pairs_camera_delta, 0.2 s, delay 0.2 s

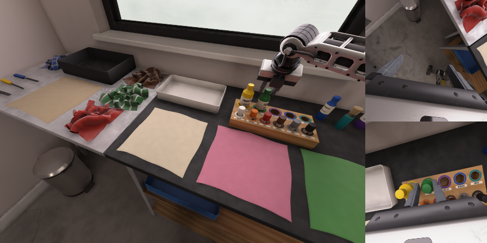R 317 -117 558, 16 38 91, 92 27 -28, 32. L -472 84 239, -8 51 86, 95 -21 22, 110. Base. Head -8 45. Camera 436, 0 -71 -71

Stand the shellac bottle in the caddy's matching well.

R: position x=+5 y=-15 z=-17 rotation rx=+0.0 ry=+0.4 rz=+0.4 grip=+7 | base forward=+0 left=+0 turn_left=+0.0
